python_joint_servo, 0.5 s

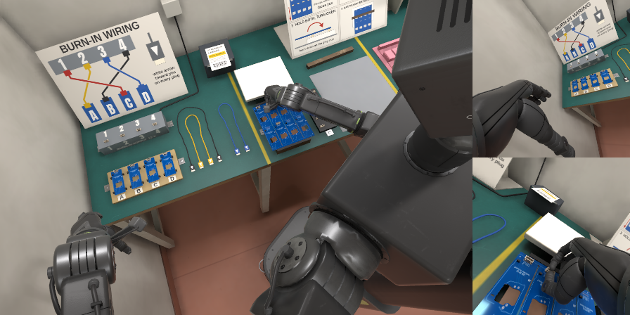R joints -2 13 -13 100 -15 -61 57, 487 -227 830, 16 10 -98, 83 -55 8, 0, tips 15 31 90, 16 46 91, 6 38 54, -8 35 48, -18 35 44. L joints 31 109 -34 129 79 -47 39, 414 386 1157, 0 0 -100, -100 0 0, 81, tips 13 10 103, 18 -89 104, 3 -90 105, -11 -90 102, -24 -88 86. Torso joints 842. Base. Camera 113 267 1738, 33 -26 -91, -76 -65 -9
right.servo_j([-0.042, 0.219, -0.222, 1.741, -0.267, -1.063, 0.995])
right.gripper.move(0.000)
right.move_thumb(0.015, 0.031, 0.090)
right.move_index(0.016, 0.046, 0.091)
right.move_middle(0.006, 0.038, 0.054)
right.move_ring(-0.008, 0.035, 0.048)
right.move_little(-0.018, 0.035, 0.044)
left.servo_j([0.540, 1.897, -0.595, 2.253, 1.378, -0.825, 0.674])
left.gripper.move(0.081)
left.move_thumb(0.013, 0.010, 0.103)
left.move_index(0.018, -0.089, 0.104)
left.move_middle(0.003, -0.090, 0.105)
left.move_ring(-0.011, -0.090, 0.102)
left.move_little(-0.024, -0.088, 0.086)
torso.move(0.842)
base.move(0.000, 0.000, 0.000)

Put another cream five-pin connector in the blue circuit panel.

right.servo_j([-0.033, 0.219, -0.219, 1.718, -0.265, -1.046, 0.996])
right.move_thumb(0.015, 0.035, 0.088)
right.move_index(0.017, 0.043, 0.089)
right.move_little(-0.018, 0.035, 0.043)
left.servo_j([0.540, 1.896, -0.595, 2.253, 1.379, -0.825, 0.673])
